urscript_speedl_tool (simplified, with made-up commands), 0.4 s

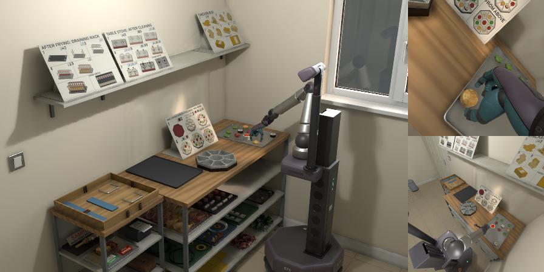R 373 1360 3311, 0 100 0, -93 0 36, 34, tips 15 13 124, 15 81 126, 6 43 75, -10 40 66, -21 39 60. Base. Camera 1406, 0 37 93, 100 0 0

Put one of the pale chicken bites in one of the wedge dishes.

speedl(in_tool([0.000, -0.001, 0.026, 0.00, 0.00, 0.00]), a=5)
rq_move(163)
set_thumb([0.000, 0.000, 0.000])
set_index([0.000, 0.000, 0.000])
set_middle([0.000, 0.000, 0.000])
set_ring([0.000, 0.000, 0.000])
set_little([0.000, 0.000, 0.000])
set_base([0.000, 0.000, 0.000])
